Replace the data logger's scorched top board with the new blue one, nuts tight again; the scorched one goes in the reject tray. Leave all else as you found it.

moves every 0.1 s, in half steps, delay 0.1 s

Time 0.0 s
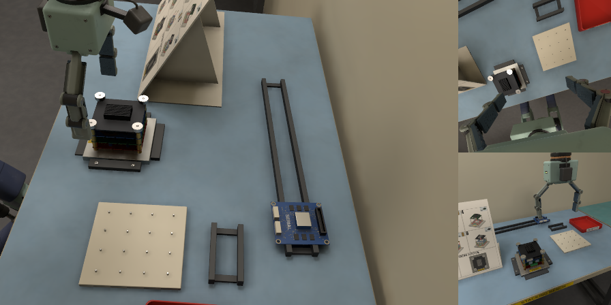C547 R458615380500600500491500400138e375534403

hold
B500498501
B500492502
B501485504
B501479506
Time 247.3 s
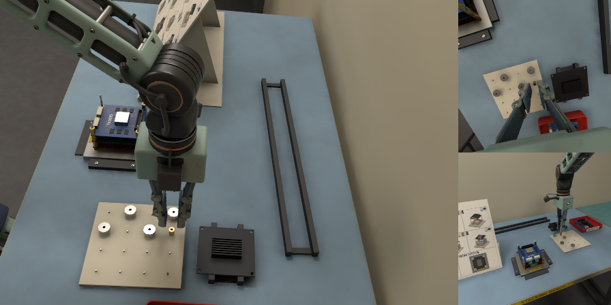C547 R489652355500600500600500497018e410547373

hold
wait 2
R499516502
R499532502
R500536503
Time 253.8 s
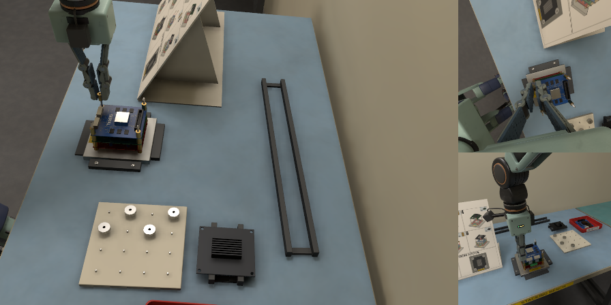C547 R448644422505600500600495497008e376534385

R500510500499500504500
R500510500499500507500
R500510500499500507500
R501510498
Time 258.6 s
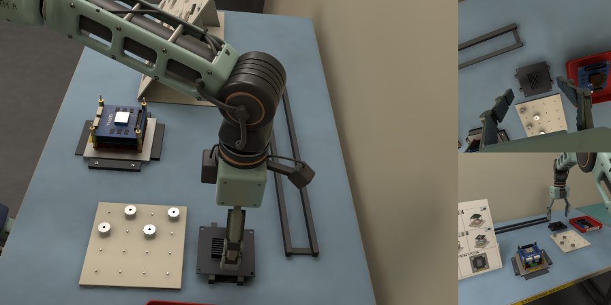C547 R512647346501600500496500400106e429564372

R500542500
R500554500
R500550500
R500540500500500500500
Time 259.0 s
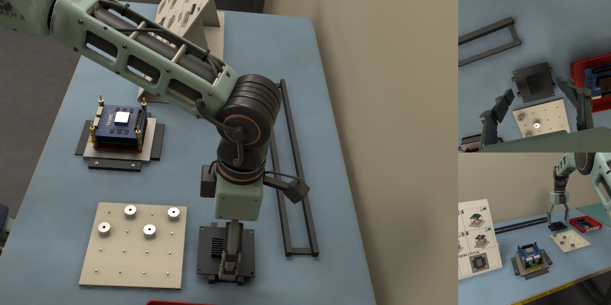C547 R512656346500600500496500400106e430566372

R500528500
R500514500
hold
hold
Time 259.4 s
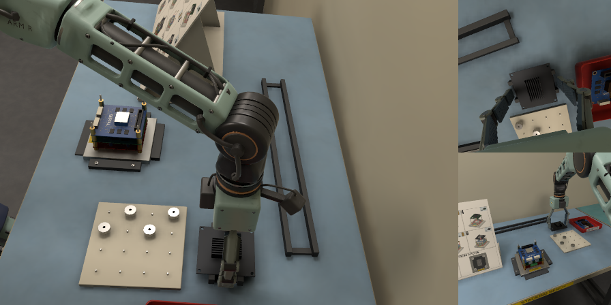C547 R512661346500600500496500400106e432567372

R499500502500500500470
hold
R500500500
hold
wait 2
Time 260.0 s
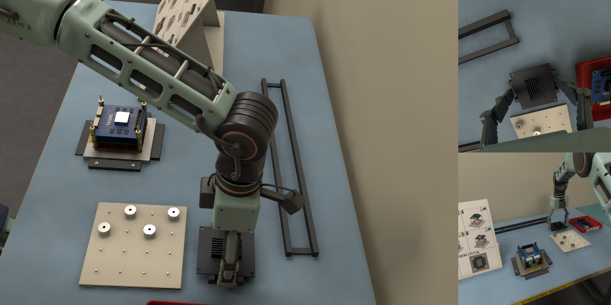C547 R512661346500600500496500400104e432567372

hold
hold
hold
hold
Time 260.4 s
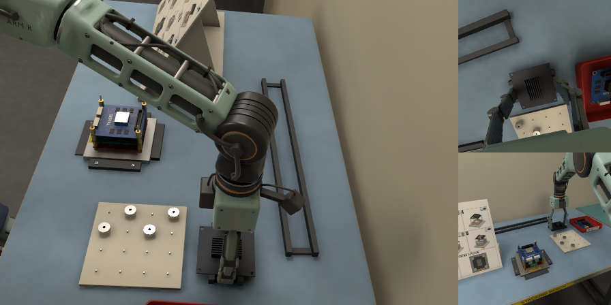C547 R512661346500600500496500400089e432567372

hold
hold
R500488500
R499474502
R493452509
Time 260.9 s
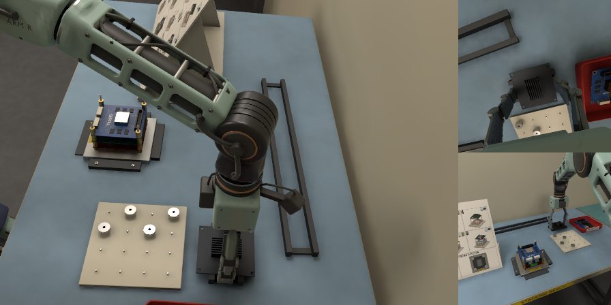C547 R512660346500600500496500400088e432567372

R484440523
R467442545
R451454563
R444460576
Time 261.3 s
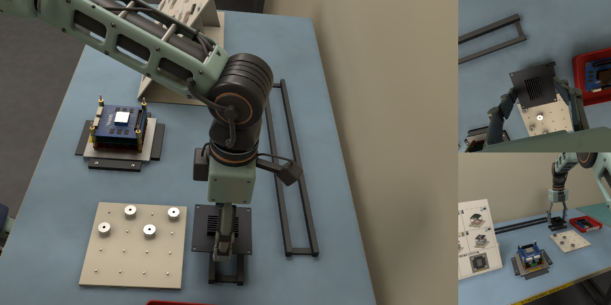C547 R508649351501600500496500400088e426560375

R443464577e443452541
R441470576
R442474579
R443478577
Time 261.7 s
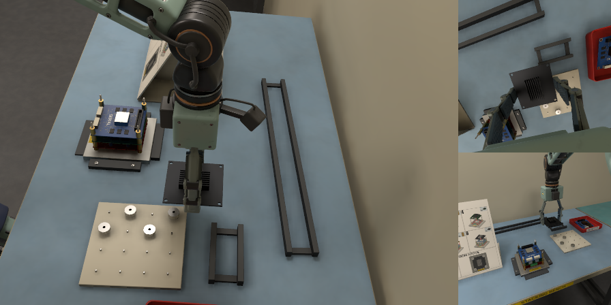C547 R496641368501600500496500400088e412548383

R442480579
R440484580
R440490580
R440496580
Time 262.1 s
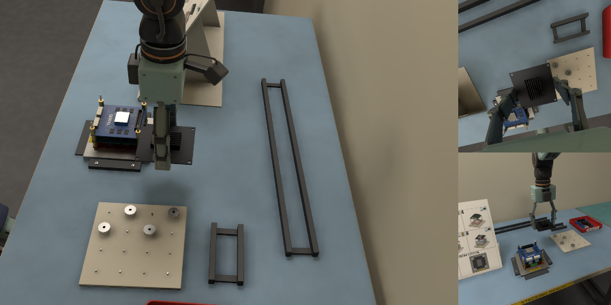C547 R483637386501600500496500400088e398541387

R440498580
R445500574
R450500568
R462500549
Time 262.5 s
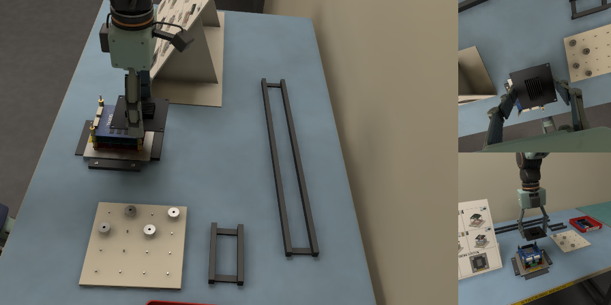C547 R470637403501600500496500400088e388537389

R479500527
R492500514
R495500506
hold
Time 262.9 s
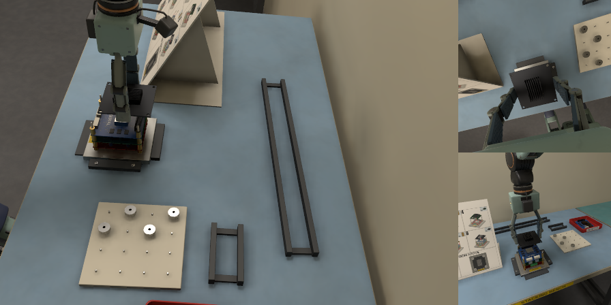C547 R464637411500600500496500400088e385536389

R500500500500498500500
hold
hold
hold
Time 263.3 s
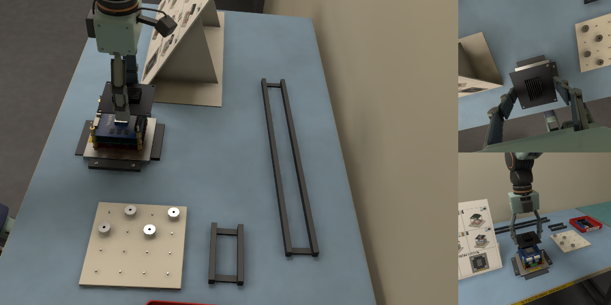C547 R464637411500600500497500400088e385536389

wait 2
R484508501
R472518501
R476522502
R487520500
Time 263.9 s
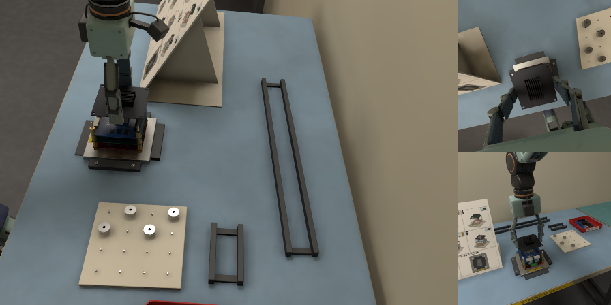C547 R460639411500600500497500400088e383536388

R493512499
hold
hold
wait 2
R500502500
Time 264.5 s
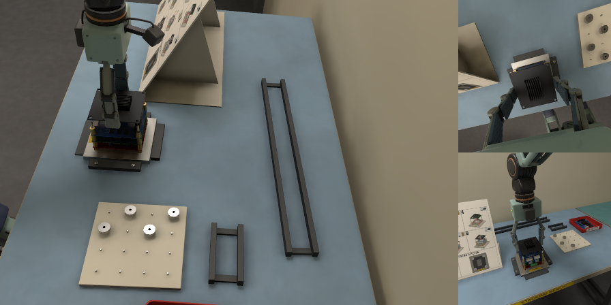C547 R459642411500600500497500400088e382536388

R500506500
R500508500
R500510500
R500510500
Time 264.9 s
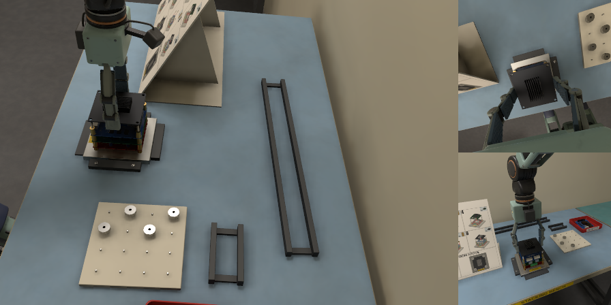C547 R459643411500600500497500400088e383536388

R500508500
R500508500
R500508500
R501510498
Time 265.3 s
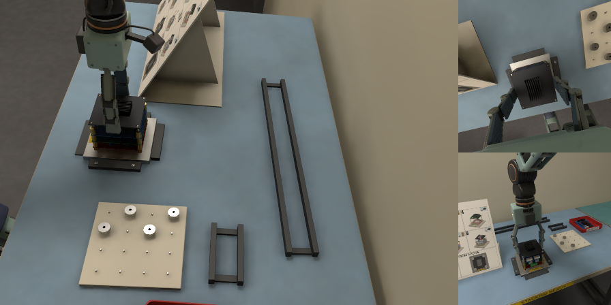C547 R459645411500600500497500400088e384536389

R500510500
R500510500
R500508500
hold
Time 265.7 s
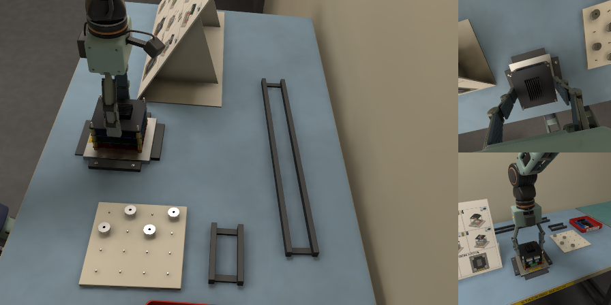C547 R459647411500600500497500400088e385536389

hold
R500502500
R502502501
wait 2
R499502502
R497502500
hold
R498502499
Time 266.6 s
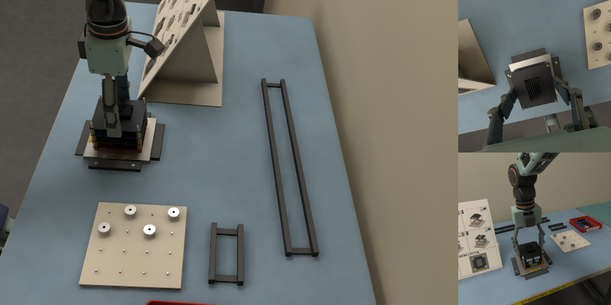C547 R459648411500600500497500400088e385536390

hold
R501502498
hold
R503502500
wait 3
R500502500500500500517
hold
